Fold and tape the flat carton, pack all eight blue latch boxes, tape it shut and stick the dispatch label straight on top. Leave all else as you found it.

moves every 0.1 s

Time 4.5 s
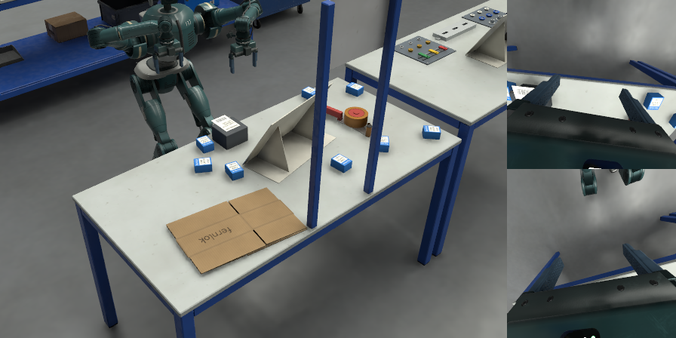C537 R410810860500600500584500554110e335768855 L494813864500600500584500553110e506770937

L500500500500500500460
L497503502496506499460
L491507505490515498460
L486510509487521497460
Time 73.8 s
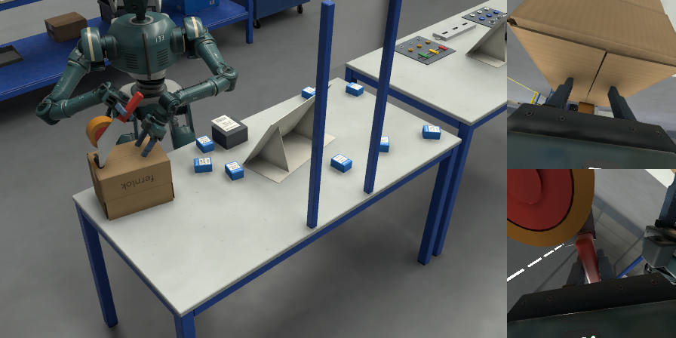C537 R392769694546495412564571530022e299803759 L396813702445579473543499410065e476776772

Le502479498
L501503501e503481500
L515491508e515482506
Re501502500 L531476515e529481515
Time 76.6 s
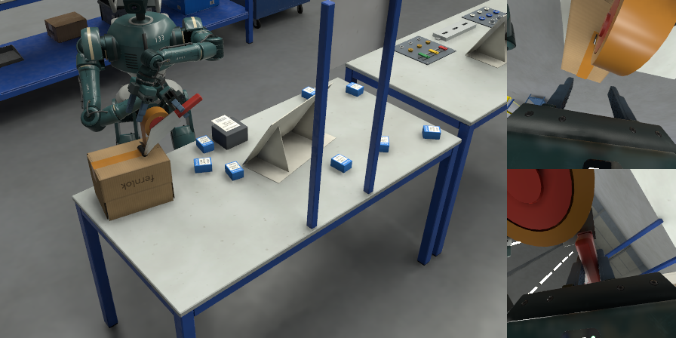C537 R440781717547496412542589519022e343810754 L393777700465590474561501421065e464742770

R523508511500500501500 L474543487505495492500
R524508512501499501500e521500505 L480545491504496494500
R524508512500499501500e521499505 L489548494502497496500
R524509511500500501500e521499506 L495550497
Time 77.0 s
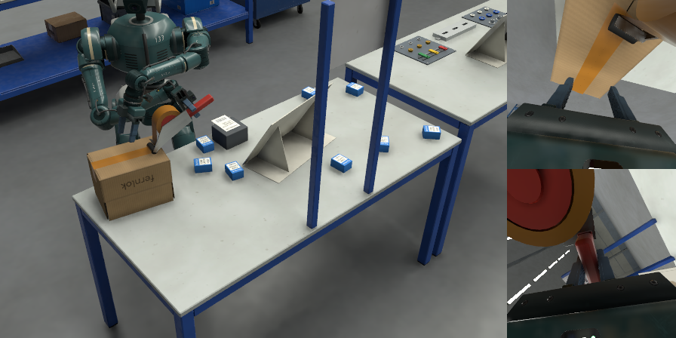C537 R450784722548497412536592516022e352809756 L386797697474594478565500424065e450748766

R522508510500500501500 L499547499500500500500
R520506510500500501500 L500541500
R516504508500500500500 L500532500
R514503506500500500500 L500525501
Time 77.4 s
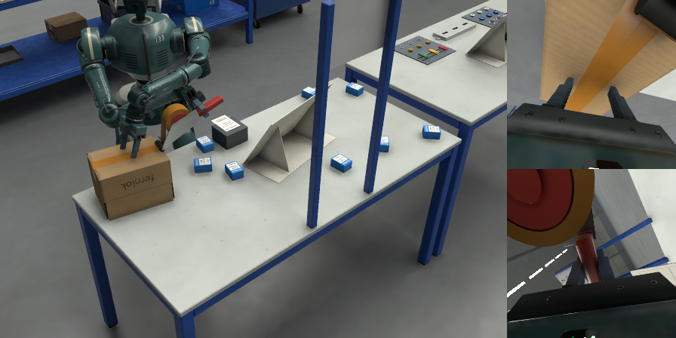C537 R458786726547497412532594514022e360808758 L386813697474594478565500424065e450757765

R512503506500499501500 L500514500
R511503506
R510504504499500501500
R510504504
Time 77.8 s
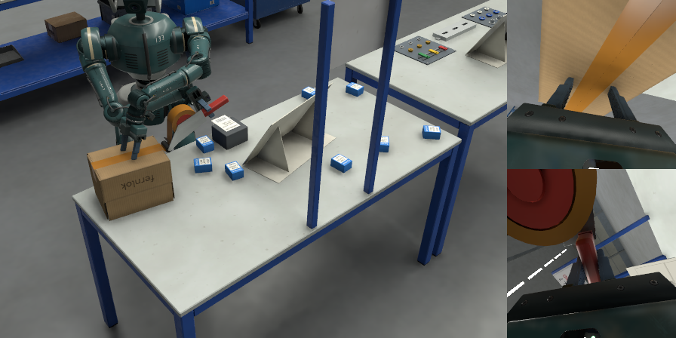C537 R463788728548498412532594515021e364808761 L386814697474594476565499424065e451758764

R506506502499500502500
R500507499
R496506497
R494503497
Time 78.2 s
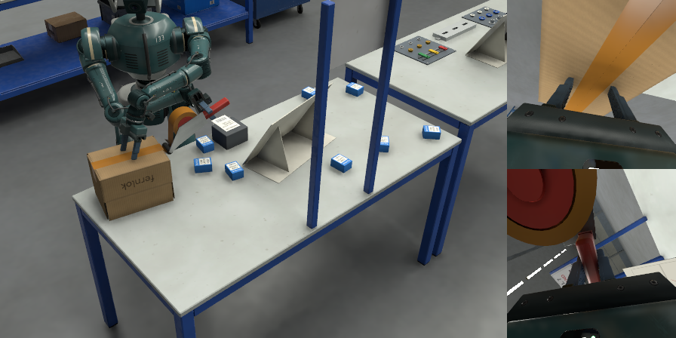C537 R463791728548498412531594515021e365809761 L386814697474594476565499424065e451758764

R493502496
R493501495
R495500496499500502500
hold
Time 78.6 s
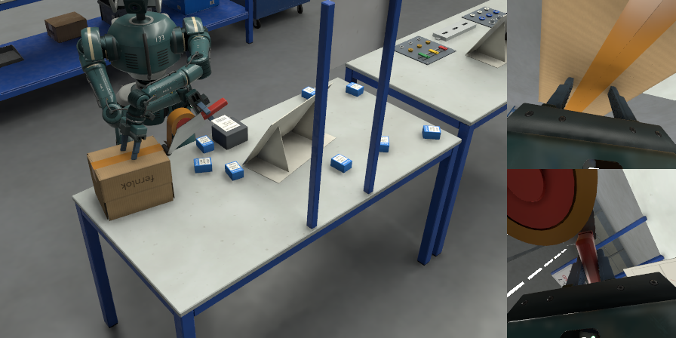C537 R462791728549498413532593516021e362810761 L386814697474594476565499424065e451758764

hold
R497505496e498498497
R497510496e497500498
R496513495e496502499
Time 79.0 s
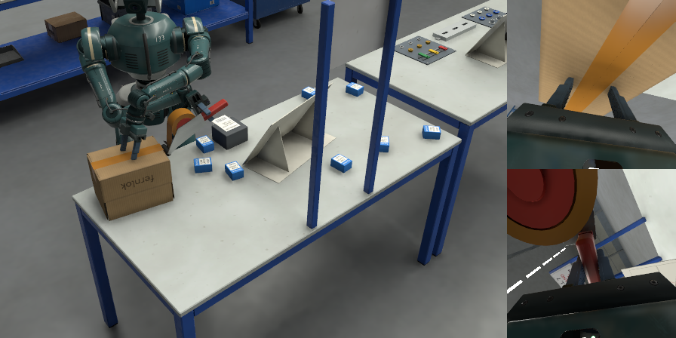C537 R462792728549497413530594514021e362810761 L385814697474593476565499424065e451759764

R495516494e495504501 L501508501
R494518493e494505501
R493519492e493506502
R492520491e492508502
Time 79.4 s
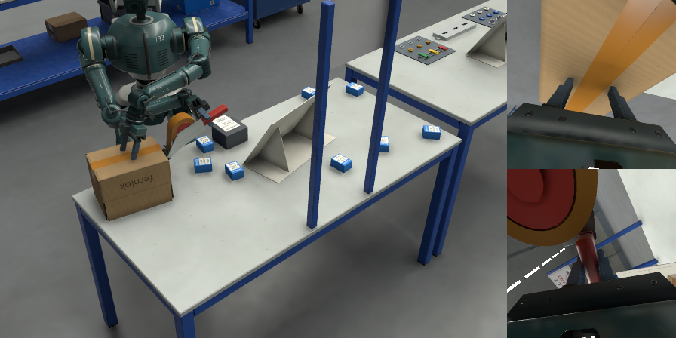C537 R461798727549498413531594515022e361811761 L385814697473593476565499424065e451759764

R495514495e495505501
R496513497e496503500
R496512496e497502501 L502504501e498498500
Re497501500 L502485501e498488501
